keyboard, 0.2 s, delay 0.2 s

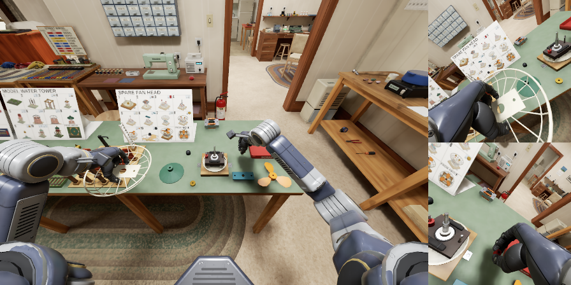R 129 500 453, -7 100 0, 0 0 100, 5, tips 16 35 124, 23 53 125, 6 57 126, -10 41 57, -21 40 52. L -317 414 277, 6 100 0, 0 0 -100, 33, tips 15 -14 124, 16 -79 125, 6 -45 63, -10 -42 56, -22 -42 51. Base. Head 0 45. Camera 608, 0 70 71, 100 1 0

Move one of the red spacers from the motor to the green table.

R> f28 x5 thumb 0 -1 0 little 0 1 -1 L> x15
